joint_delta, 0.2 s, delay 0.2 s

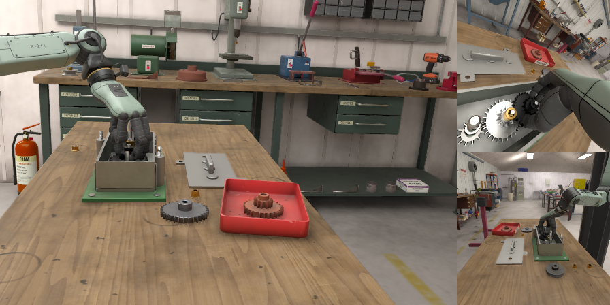R joints 39 6 90 -36 -90 80, 365 -380 67, 0 0 -100, -50 -86 0, 46, tips 20 24 149, 31 89 150, 8 88 150, -14 51 69. Torso joints 834. Base. Camera -639 -775 364, 95 15 -26, 17 -98 6

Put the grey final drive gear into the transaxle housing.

R500500500500500500508t499495500i500503500m500505500r501498509 B500500500
